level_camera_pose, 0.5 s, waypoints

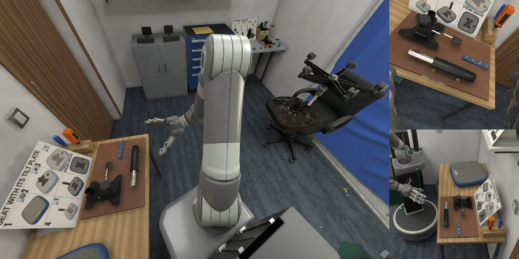R -209 647 473, -85 50 -19, -38 -30 88, 152, tips 0 -92 176, 30 90 178, 0 90 178, -30 90 178. Base. Head -33 51. Camera 940, 0 77 63, 100 0 0
R448662368415550481462470588152t500500500i500500500m500500500r500500500 B500500500 E500500

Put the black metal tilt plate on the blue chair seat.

R448662368415550481462470587152 B608500500
